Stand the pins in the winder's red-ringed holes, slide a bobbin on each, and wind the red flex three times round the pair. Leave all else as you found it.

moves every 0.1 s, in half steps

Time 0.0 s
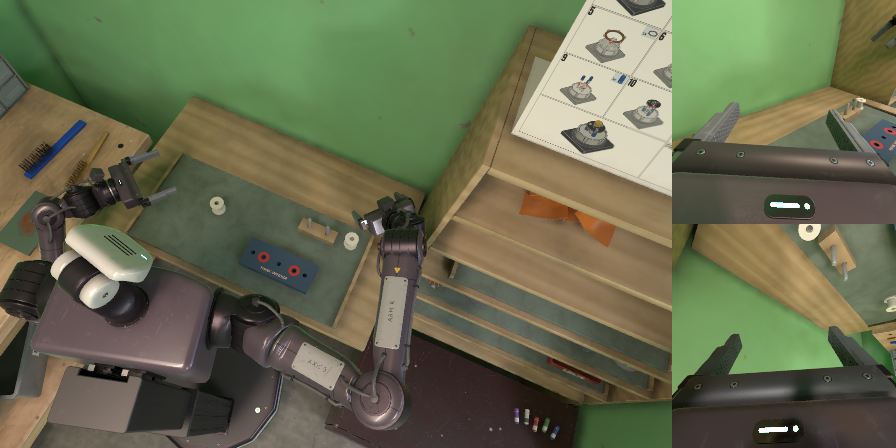C565 R548749379481573565410513459110e538702260 L410761405586507550550510414110e346800312

R497498498 L497500498
B495501500
B484505500
L497496495 B469510500
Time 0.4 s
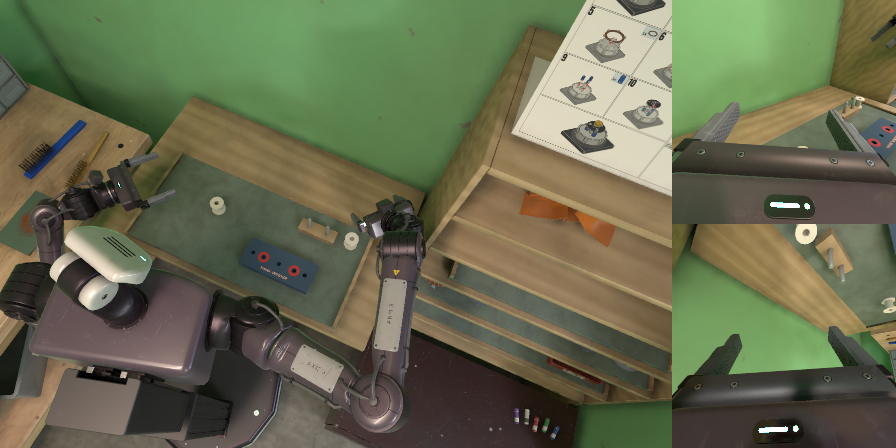C565 R547750376480574565410512459110e537702257 L409761402586508550549510414110e344800309

B457514501
B449517501
B448517501
B453515500
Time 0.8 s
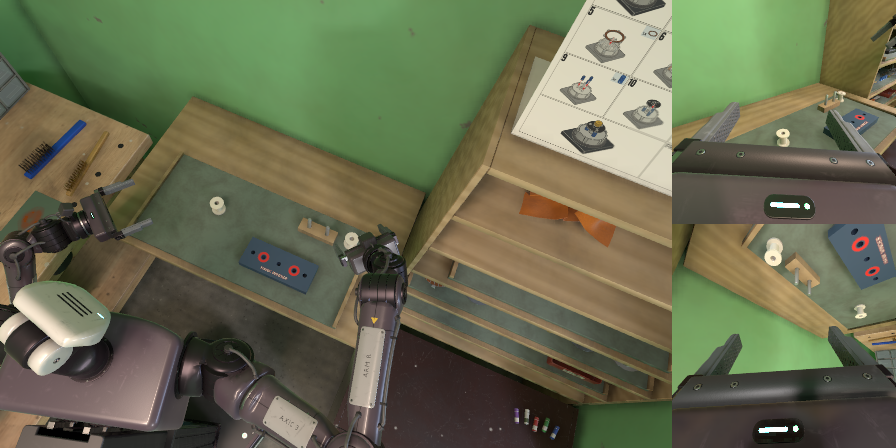C565 R535748353481573566410514459110e527702237 L397760379586507551550511414110e335800289

B463512500
B477508500
hold
hold
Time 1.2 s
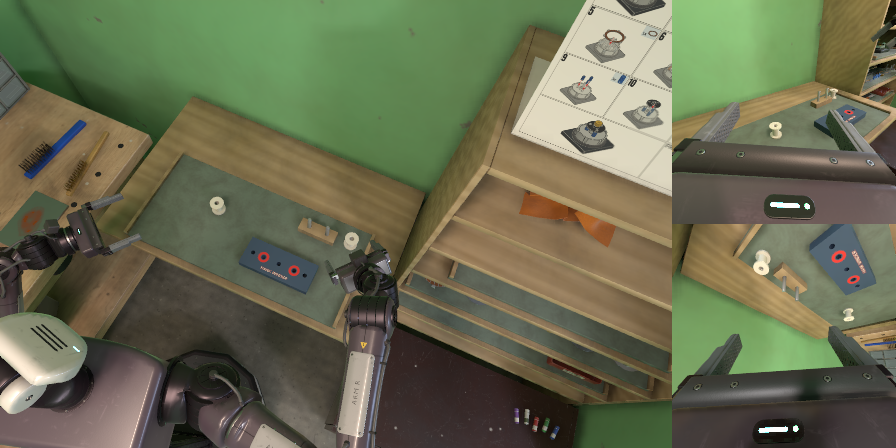C565 R531749346481573565410513459110e522702227 L394760371586507551550511414110e329800279

hold
hold
R496494492
hold
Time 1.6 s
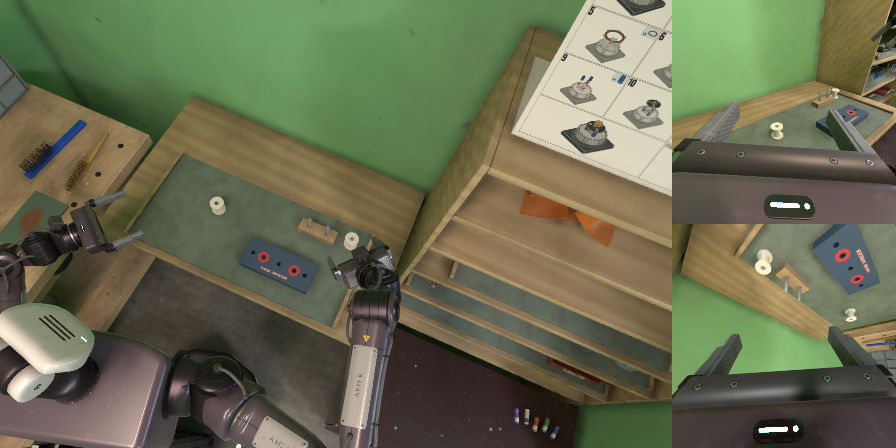C565 R532749347481573565410513458110e523702228 L395760373586507551550510414110e330800280

hold
hold
hold
hold
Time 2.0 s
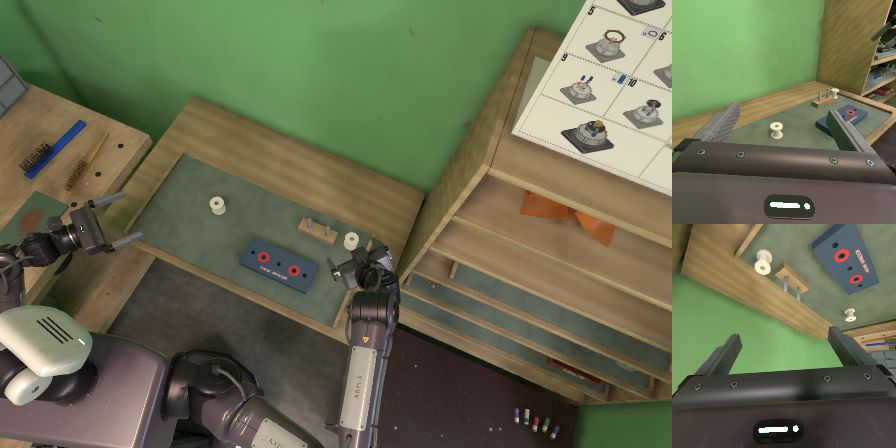C565 R532750347481573565410513458110e523702228 L395761373586507550550510414110e330800279

R497496498
R497488495e500492500 L497490495e500492500
R497478498e502480501 L497480498e500480500
R497468498e503468502 L497468498e500468500
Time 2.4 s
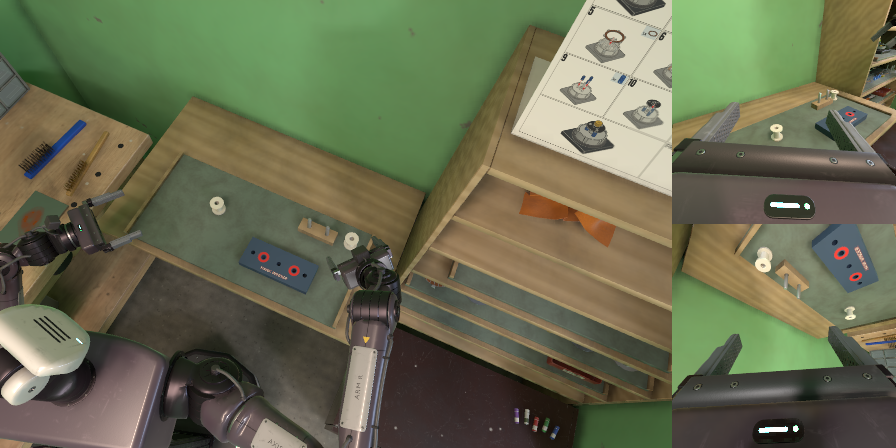C565 R532746347481573565410513459110e522700227 L394758372586507551550510414110e330798279

R498458499e502460501 L498458499e500460503
R498448499e500456503 L498448499e498456509
R497446498e500456503 L497446498e497456510
R497452498e500458503 L497454498e499458504
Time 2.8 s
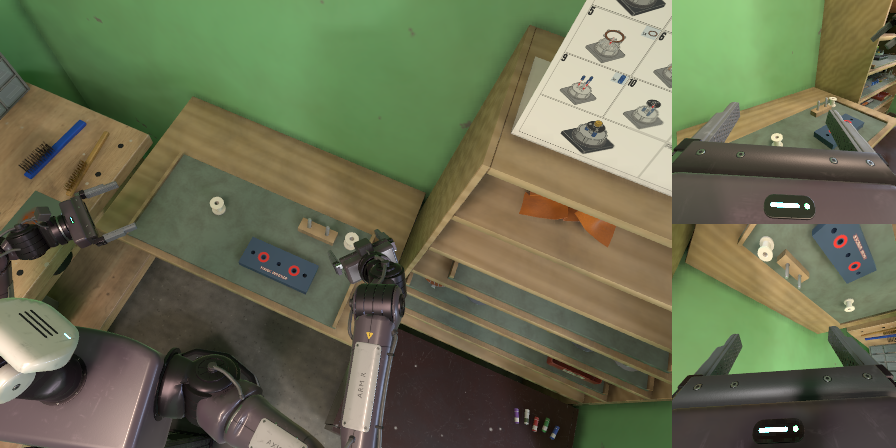C565 R532736347481573565410513459110e522690227 L394747372586507550550510414110e329789281

R497456498e502460501 L497460498e500460500
R497458498e502460501 L497460498e499460502
R497460498e502462501 L497460498e500460500
R497460498e502460501 L498460499e502460501
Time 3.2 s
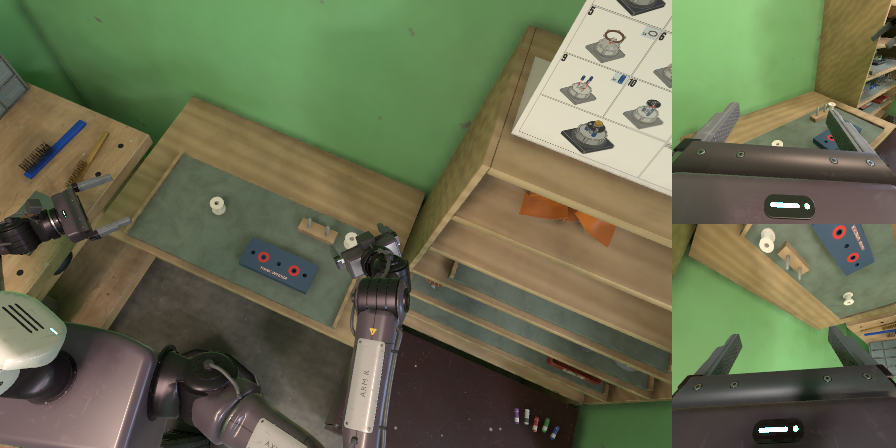C565 R532728347481573565410513459110e522681227 L394739372586507550550510414110e329780281

R497460498e503460502 L498460499e502460501
R497456498e500460503 L497456498e500460503
R496458499e500460503 L497458498e499460502
R497460498e500460503 L497460498e499460502
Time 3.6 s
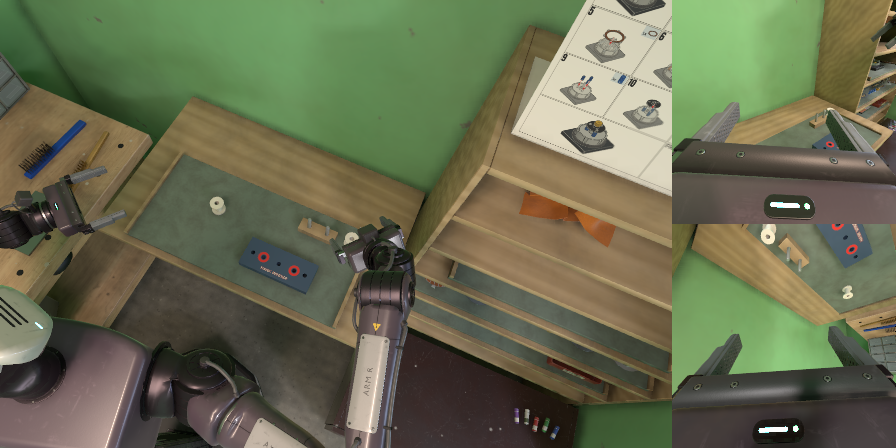C565 R532718347481573565410513458110e522673227 L395729372586507550550510414110e329771281

R497460498e502462501 L497462498e500460500
R498460499e503462502 L497462498e501460498
R497462498e503460502 L497464498e502460497
R497470498e502462501 L498472499e505460494
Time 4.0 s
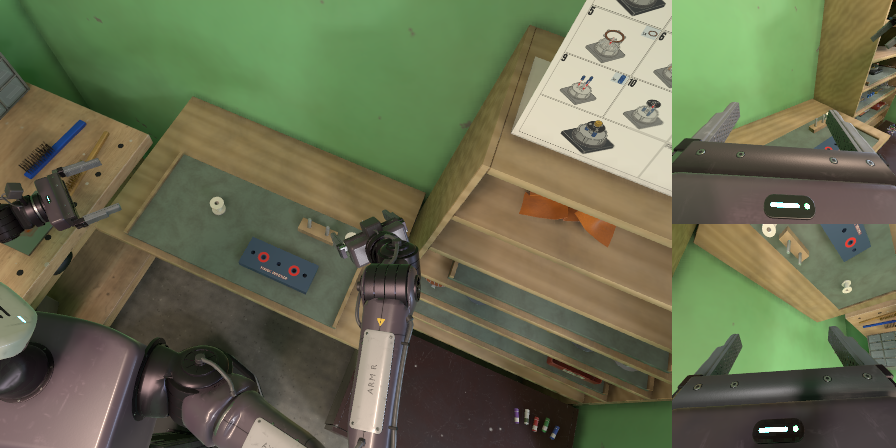C565 R532710347481573565410513458110e522664227 L394721372586507550550510414110e329762280

R497482498e502476501 L498484499e504476495
L497494498
hold
hold
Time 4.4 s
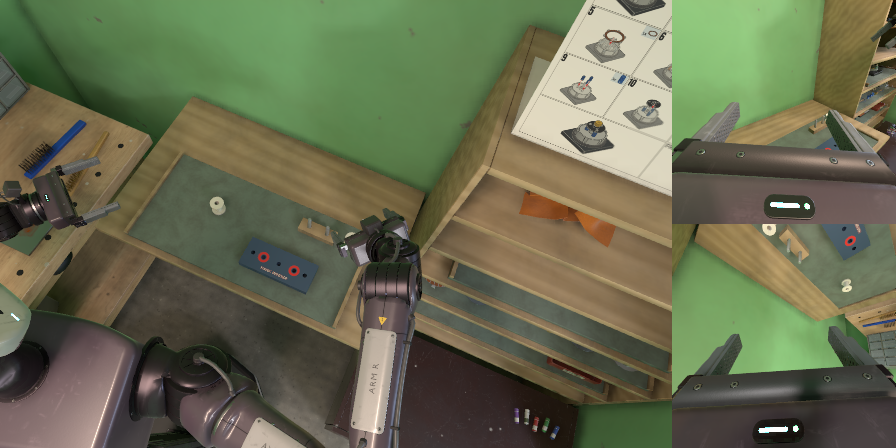C565 R532709347481573565410513458110e522661227 L395720372586507550550510414110e330759279

hold
R491520508499506502460 L507518508492494507460
R484546523499512502460 L519540518483488515460
R477572538496518502460 L532562531474480523460
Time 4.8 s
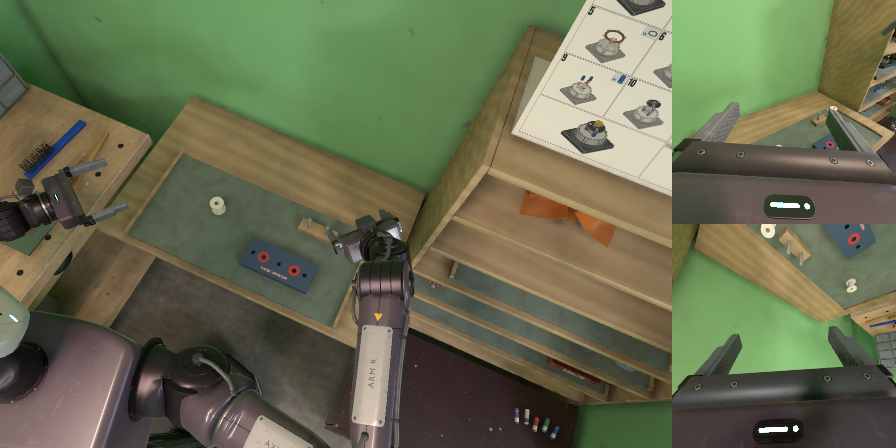C565 R530716351484574565407512464109e524662229 L398726375582518555554507416110e330759280

R473586547495524503500 L540578537466476529500e511500544
R470594550495526503460 L541586538462474531500e519500559
R469594549495526503460 L540586537464474533463e525498568
R468592546495526503462 L539588534465476531500e535496569
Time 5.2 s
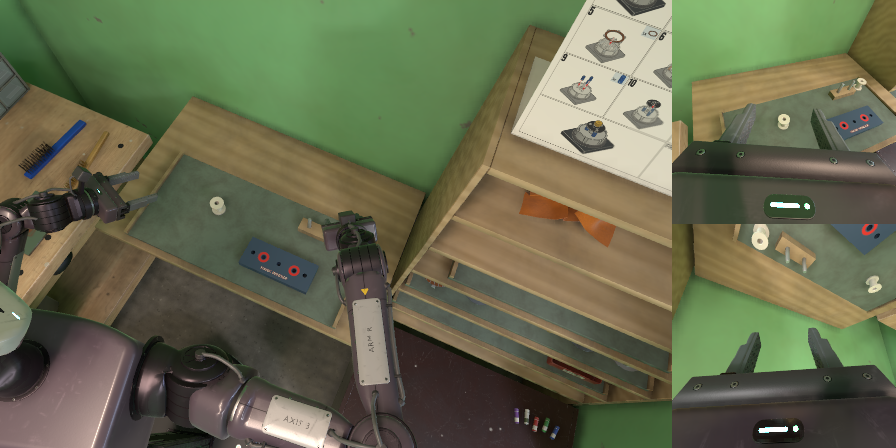C565 R524737362494577564402507482053e532670241 L407745384563551559569500427063e333759292

R468592546495526503500 L542590534466476529500e546494567
R468594546496524502500 L542590534472478526500e546492557
R470594548498524503500 L544588535474482523500e537490550
R469592545496526505500 L545588533478486518500e521484547
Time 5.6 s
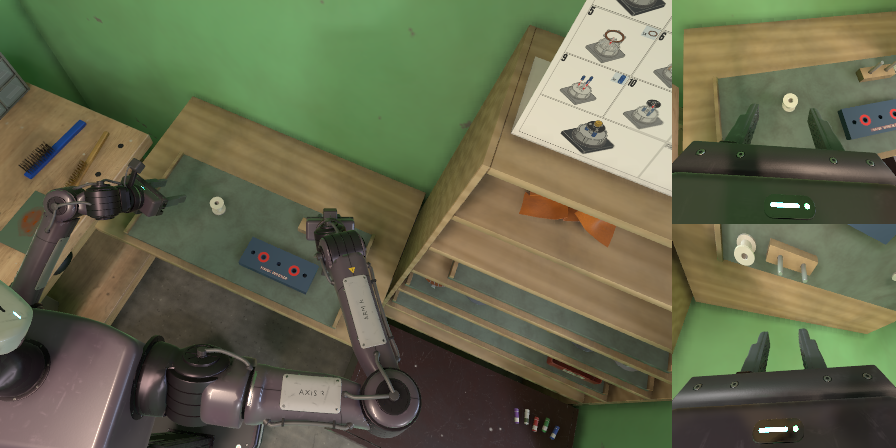C565 R518758373503579561400504501036e537686258 L418765393543573553579499439062e342758304

R468592546495526503500 L543588532483488515500e510482549
R468592546495526503500 L541590532488490511500e504480549
R468592546495526503500 L542588534492492507500e508478550
R471592546496524502500 L542586534496496505500e515476545
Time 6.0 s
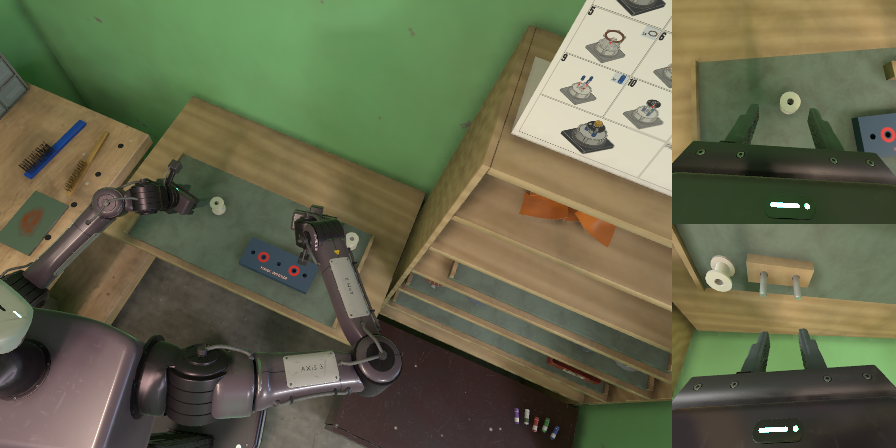C565 R511779384512582556402501520036e535706274 L428785400532581549583500444062e344753315

R471588543496524502500 L542582534
R475570534496520502500 L533564526501500498500
R483548525499514502500 L522542517
R491522511 L511518506
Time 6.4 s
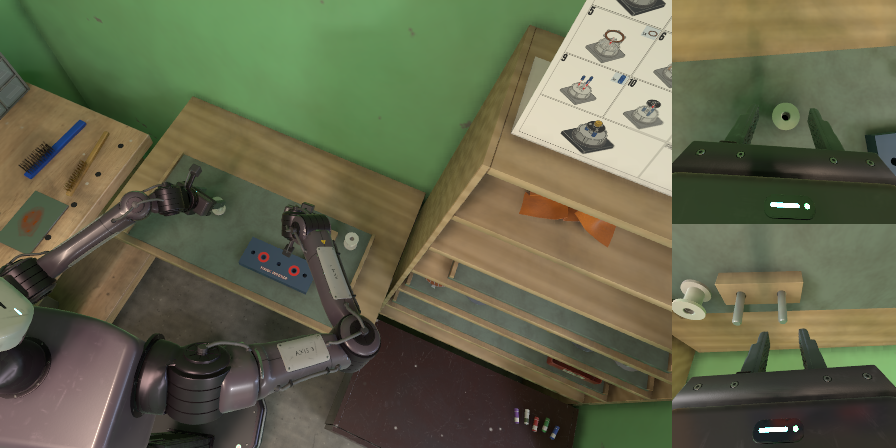C565 R507794391518583552406500533036e527719285 L435799406532582548583501444062e348750321

R496504499500502500500 L503502500
hold
hold
hold
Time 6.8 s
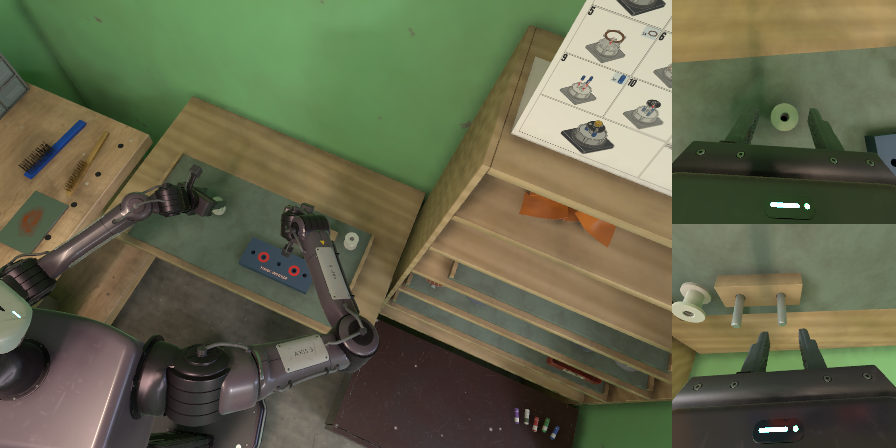C565 R507794391518583552406500533036e527719286 L435799406532581549583500444062e349749321

hold
R497496500
R497494498 L498496496
hold
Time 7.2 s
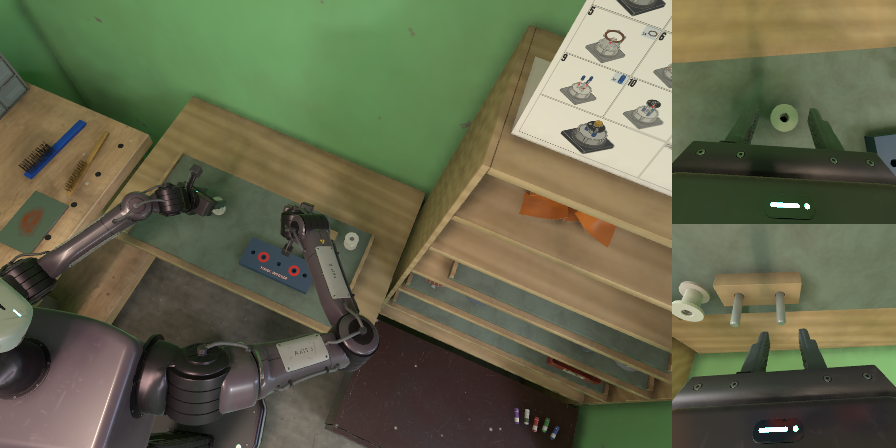C565 R507794391518583552406500533036e527719286 L435798406532581549583500444062e349749321

hold
hold
hold
R499518504
R501540508
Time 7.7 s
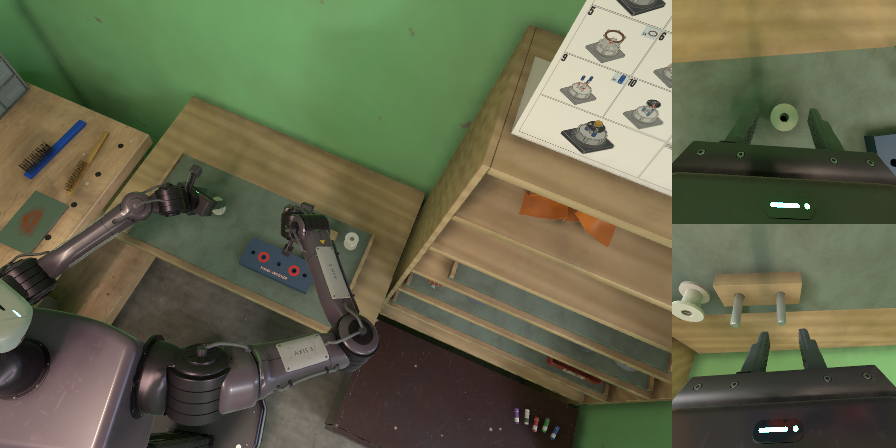C565 R507795392518583552406500533036e526720286 L435798406532581549583500444062e349749321

R503552510
R503552510500500500464
R502544504
R500530500
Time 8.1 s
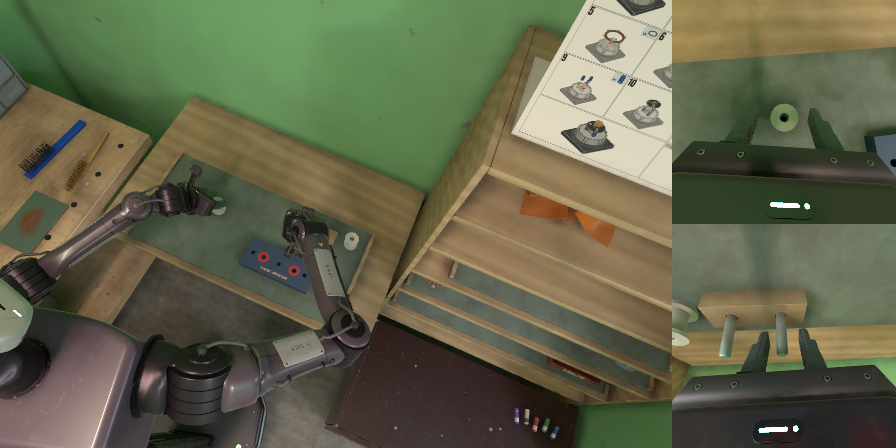C565 R508807394518584551406500533036e523724289 L435798406532581549583500444062e349749321

R498514499
hold
hold
hold
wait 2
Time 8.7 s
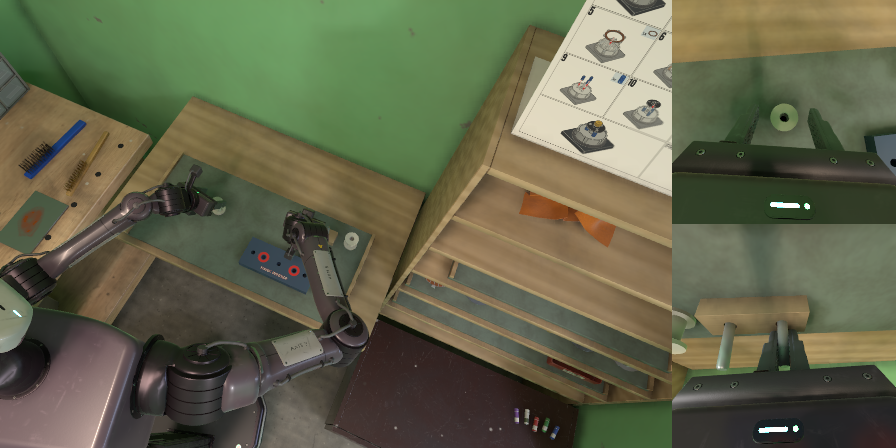C565 R508809394518584552406500533011e523725289 L435798406532581549583500444062e349749321

hold
L497498498
R497496495
hold
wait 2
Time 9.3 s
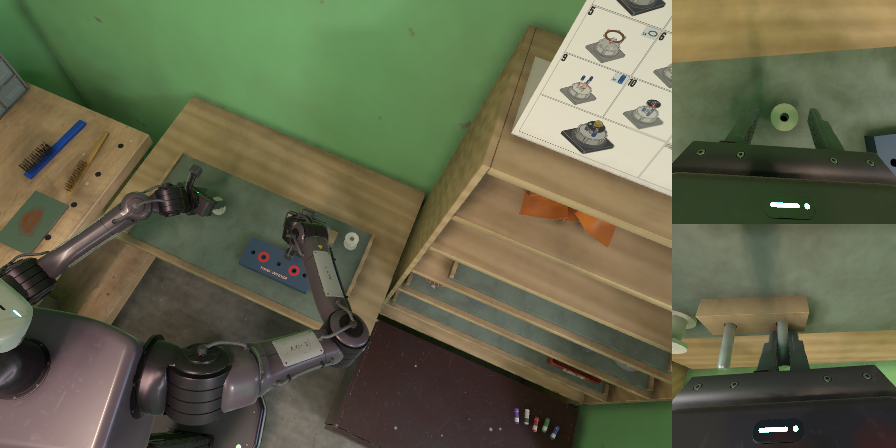C565 R508809394518584552406500533011e523725289 L435798406532581549583500444062e348749321

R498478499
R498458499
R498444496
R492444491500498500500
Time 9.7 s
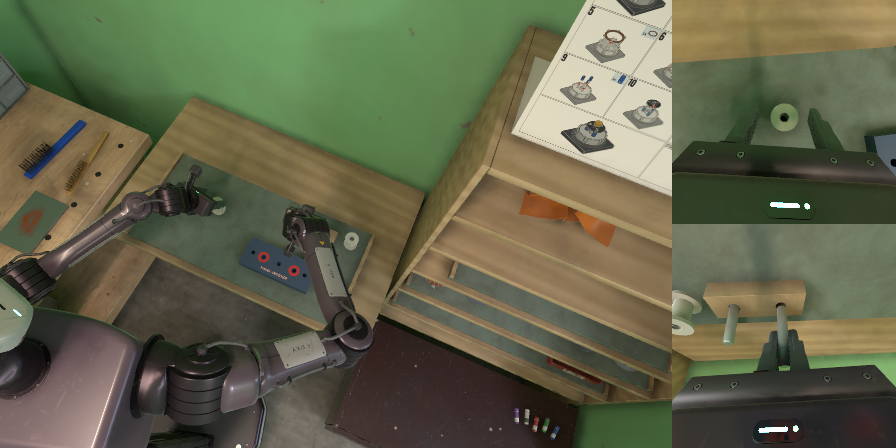C565 R508800394518584552406500533011e525722288 L435798406532581549583500444062e348749321

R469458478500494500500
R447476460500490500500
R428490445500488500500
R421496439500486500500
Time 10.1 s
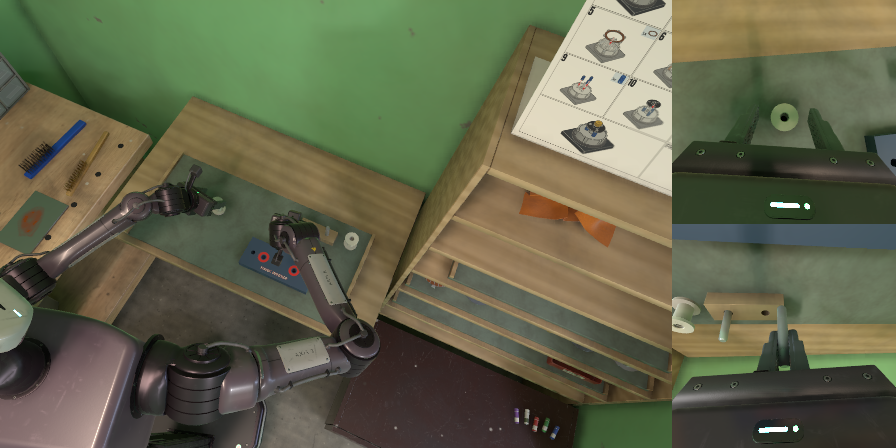C565 R496796384514584553403500525011e527720284 L435798406532581549583500444062e348749321

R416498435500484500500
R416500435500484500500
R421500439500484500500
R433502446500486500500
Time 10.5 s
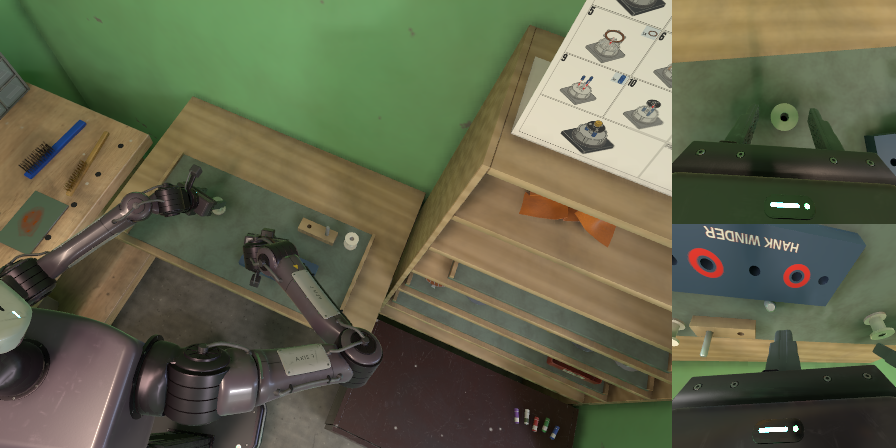C565 R479796371508583555401500514000e529720279 L435798406532581549583500444062e349749321

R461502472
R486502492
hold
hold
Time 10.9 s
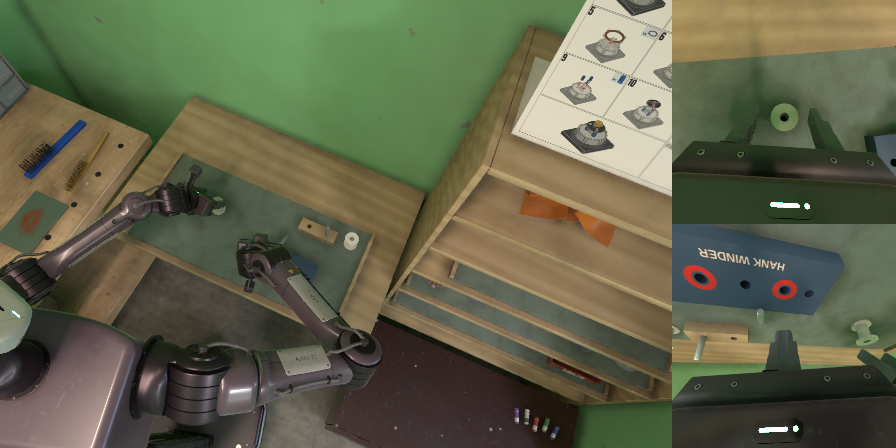C565 R476796369507583555401500512000e528720279 L435798406532581549583500444062e349749321

R506502502506506499530
R514506508512512497500
R518510509515514494500
R523512510517516495500
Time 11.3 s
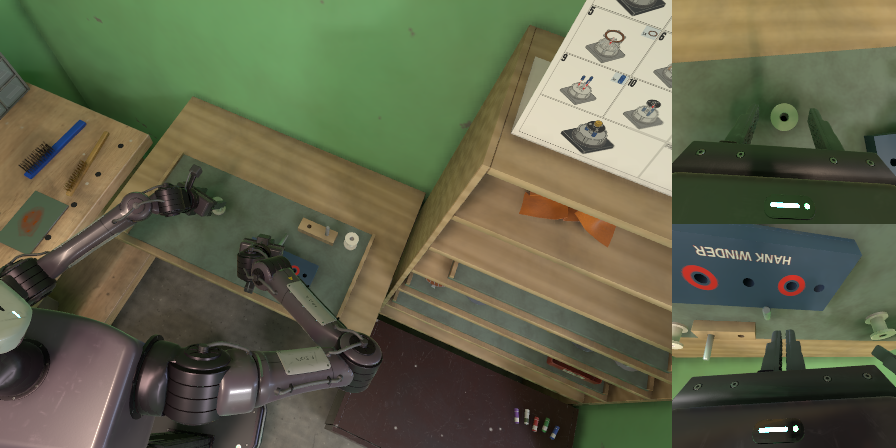C565 R479798371512579560402501519005e529721277 L435798406532581549583500444062e349749321

R524512512518518497500
R526512513519518495500
R523516513517516495500
R520522513517514495500
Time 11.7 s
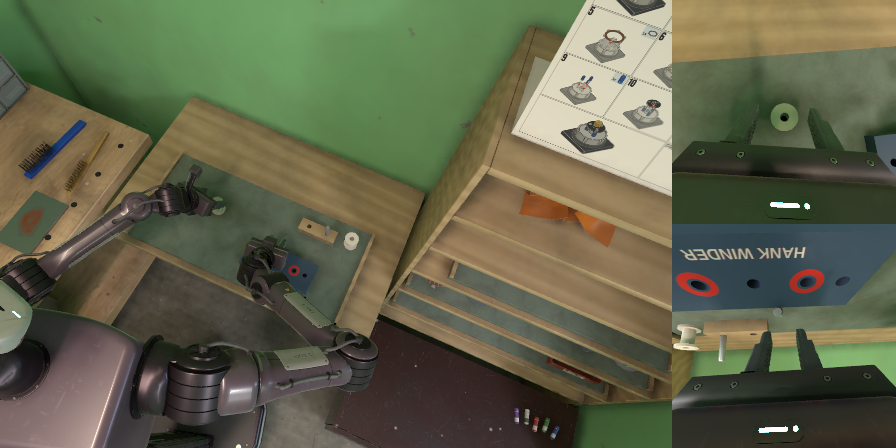C565 R485802374524570568406500533030e527722278 L435798406532581549583500444062e349749321

R513534513511510496500
R507544511504504498470
R502540507
R500530500
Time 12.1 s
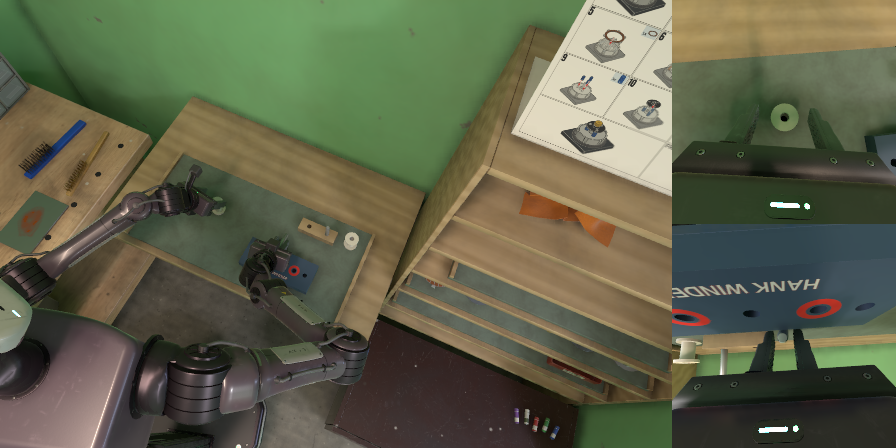C565 R487810377527567569407501536023e524727281 L435798406532581549583500444062e349749321

R497514498
R498504496
hold
hold
hold
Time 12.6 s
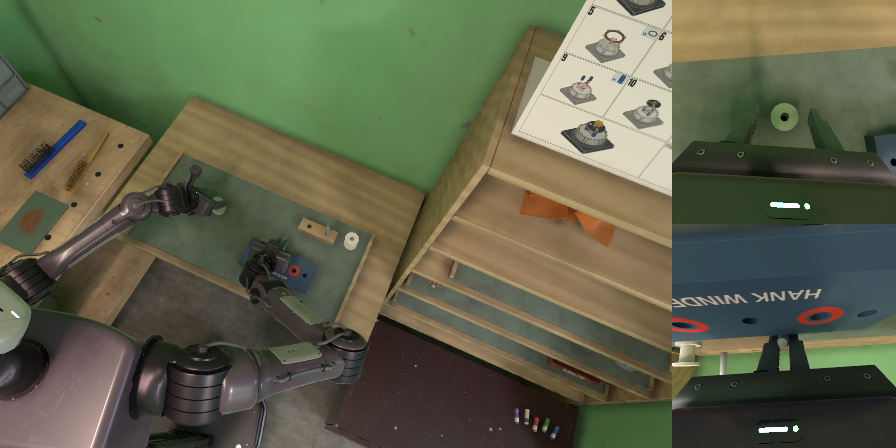C565 R487812377527567569407500536011e523728282 L435798406532581549583500444062e349749321

hold
R497484495
R495464493496500502500
R492460497487500507500
R489470491474498510500e502502484
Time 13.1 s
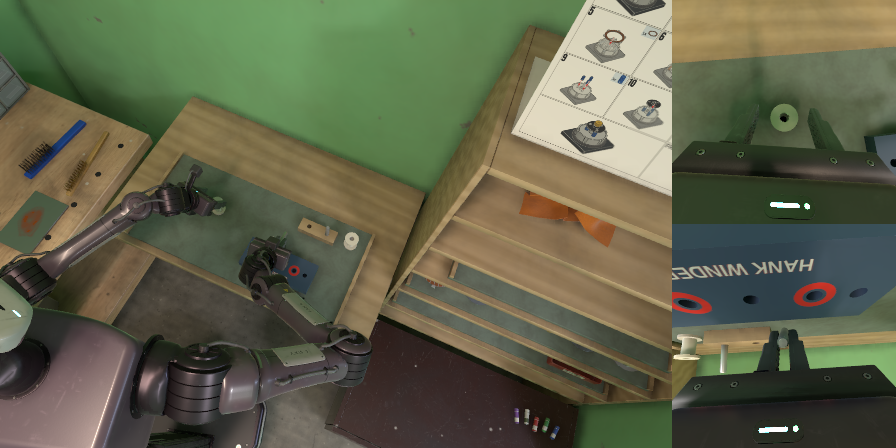C565 R486807376525571566407500536011e525726280 L435798406532581549583500444062e349749321

R490476490468498511500
R490482490467498509500
R492484488466498511500
R488484486462498513500
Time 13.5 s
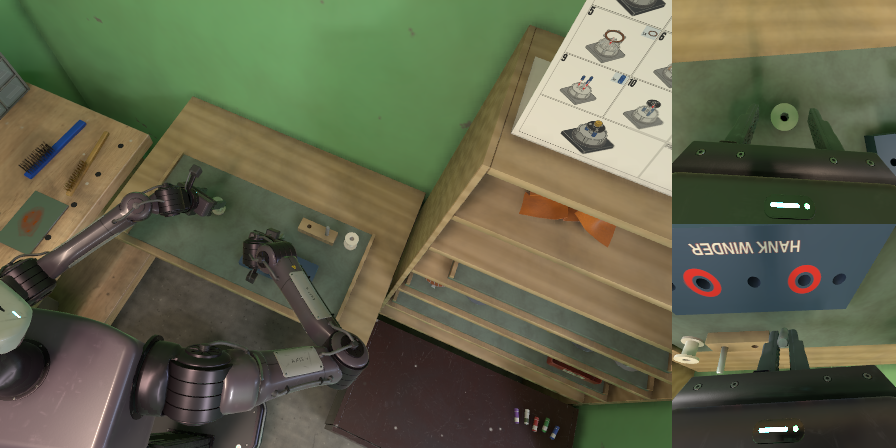C565 R484803374518586548406501534011e522730280 L435798406532581549583500444062e349750321

R485482483459498513500
R482486483462498513500e458514572
R480490484464498513500e479478578
R475490483466498511500e501438588
